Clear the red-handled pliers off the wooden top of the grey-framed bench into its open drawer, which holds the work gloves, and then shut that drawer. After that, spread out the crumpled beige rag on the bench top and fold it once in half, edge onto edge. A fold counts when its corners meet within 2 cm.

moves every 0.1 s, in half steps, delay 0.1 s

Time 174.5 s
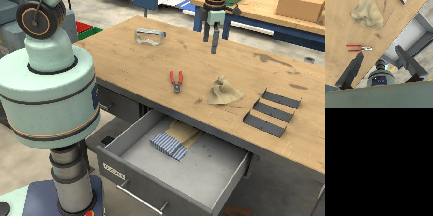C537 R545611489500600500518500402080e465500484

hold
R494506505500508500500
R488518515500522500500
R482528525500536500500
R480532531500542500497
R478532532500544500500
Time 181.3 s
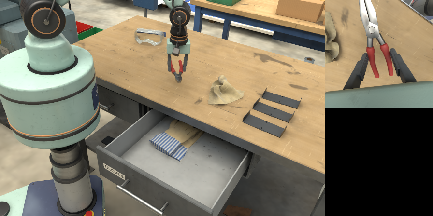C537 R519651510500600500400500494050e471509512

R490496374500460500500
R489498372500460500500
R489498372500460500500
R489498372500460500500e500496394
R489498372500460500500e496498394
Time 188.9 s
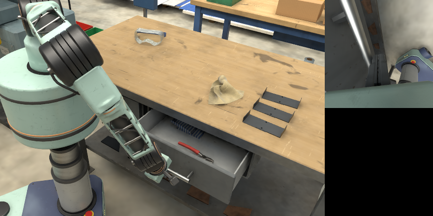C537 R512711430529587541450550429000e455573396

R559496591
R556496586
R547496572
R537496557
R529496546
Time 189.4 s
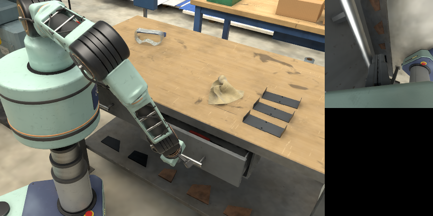C537 R524711448529587541450550429000e468574404

R523496540
R516496530
R510496519
R504496512
hold
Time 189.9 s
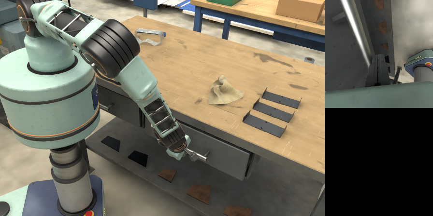C537 R528711454529587541450550429000e473575407

hold
R503496510
R505496513
R507496517
R508496519
R507496517
R506496515
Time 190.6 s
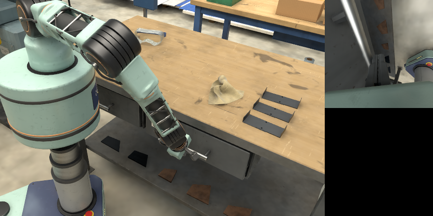C537 R529711455529587541450550429000e473575408

R506496515
R506496515
R506496515
R506496515
R506496515
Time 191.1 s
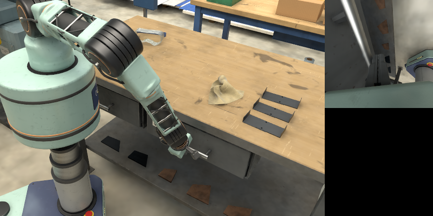C537 R530711456528587541450550429000e474575409

R507496514
R507496514
R508496516
R509496518
R512496519
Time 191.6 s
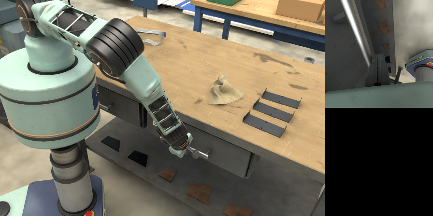C537 R530711457528587541450550429000e475575409

R500498500500500500500
hold
R498498505
R499498503
hold
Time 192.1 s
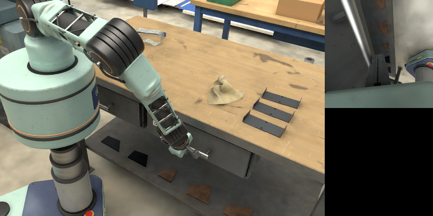C537 R530711457528587541450549429000e475575410

hold
R499494498
R488488481
R478476466
R475444466496502505500
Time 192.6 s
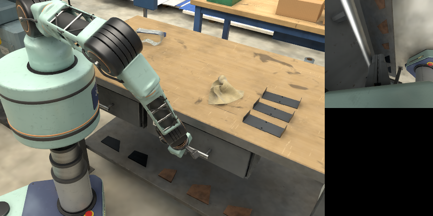C537 R529710456529587541450550429000e474574408

R482410474491506509500
R490386485488510511500
R493378490487510514500
R494374492487510514500
R495374494487510514500
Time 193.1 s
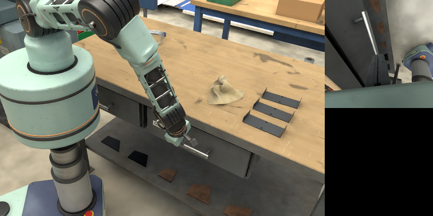C537 R525690450525591533443542429000e473550415

R495374496487510514500
R499376498487510514510
R516386517485510515509
R534402539483512516523
R557434565483512516500
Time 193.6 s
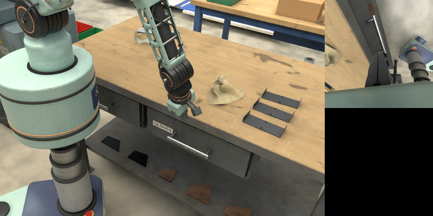C537 R525662449517596521434527430000e473519443

R571464583485512515537
R575488591487510514500
R576498593486508512540
R577500595488508511528
R577502595488508511511
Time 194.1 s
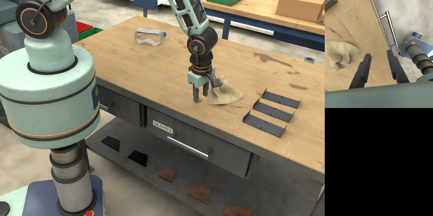C537 R541653468507599509426511434049e483516477

R576504593489508510500
R571510592490506507500
R559514578
R542516559498502501500
R523510531
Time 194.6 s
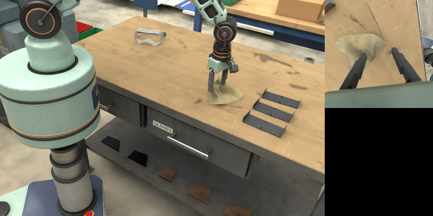C537 R558655489500600500422501438060e491528500

R509504513
R502500504
hold
hold
R499516498
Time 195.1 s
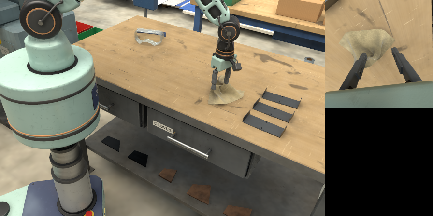C537 R561656494500600501421501438060e492531502

R500532496
R500552496
R503558496
R501554497
R501542497
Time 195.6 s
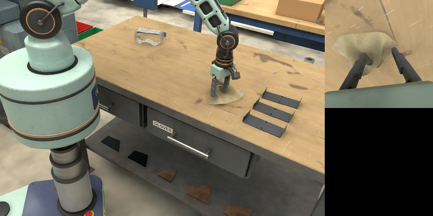C537 R561665493500600501421501438060e495536502

R499532498
R497526499
R498516501
hold
hold
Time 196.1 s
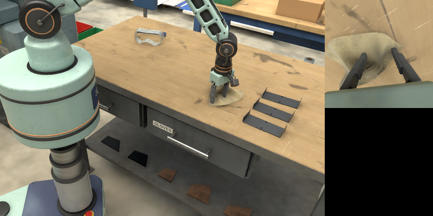C537 R561671492500600500421500438059e498541501

R499508503500500500495
R499510503
hold
R499510503502500499490
R500508500502500499497
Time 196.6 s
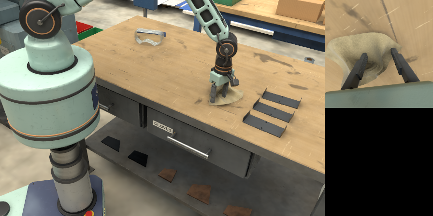C537 R561672493500600500421500438049e498541502

R499504498
hold
hold
hold
hold
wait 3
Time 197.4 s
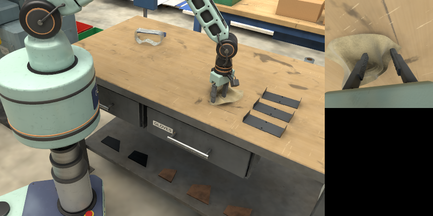C537 R561672493500600500421500438052e498541501

hold
hold
hold
R498506501
hold
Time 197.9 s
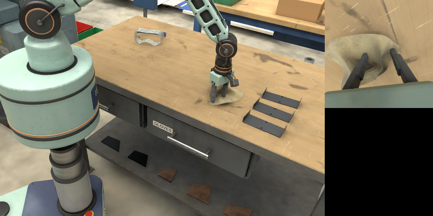C537 R561672493500600500421500438052e498541501

R500506500
hold
hold
hold
R498506501
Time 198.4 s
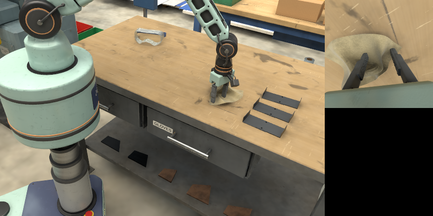C537 R561672493500600500421500438052e498542501

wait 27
R498506501500500500492
R498508501
R498510501500500500490
hold
R500506500501500497490
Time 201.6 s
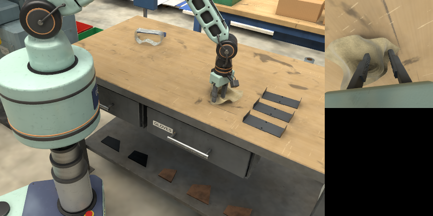C537 R561672493500600500421500438041e498542502

R497508499502500499490
R500506500500500500500
R498506501500498500495
R499508503500498500490
R499510503
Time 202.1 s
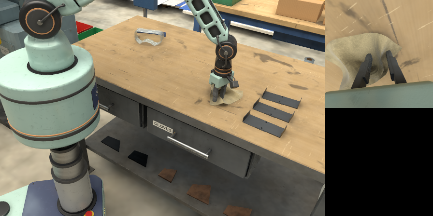C537 R561673492500600500421500438031e499542501

R499512503500500500490
R501512502500500500490
R499508498500500500490
R499512498
R499512498502500499490
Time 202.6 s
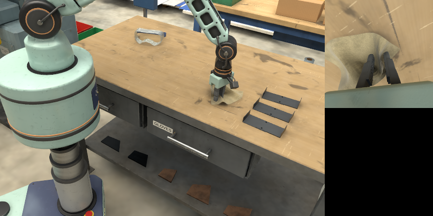C537 R561674493500600500422500438020e499543502

R500514500
R500510500500500500495
R498512501500500500495
R498512501500500500495
hold
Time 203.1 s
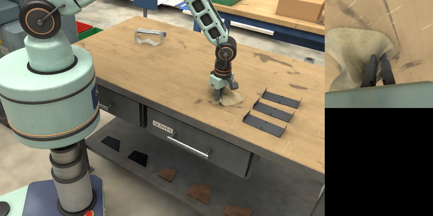C537 R561675493501600500421501438008e499544501

hold
hold
hold
R498486501500492500500
R499462503500484500500
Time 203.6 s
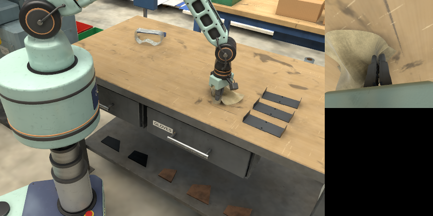C537 R561675493501600500422501438003e499544501

R502428504500472500500
R499404507500466500500
R498396505500462500500
R496396502500460500500
R491394496500460500500
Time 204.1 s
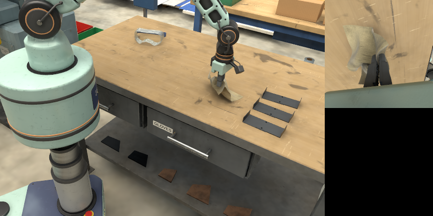C537 R561658494501600500439501421003e494533500

R486392491500460500500
R478394489499460503500
R475392486499460503500
R468392483500460500500
R466398482500462500500
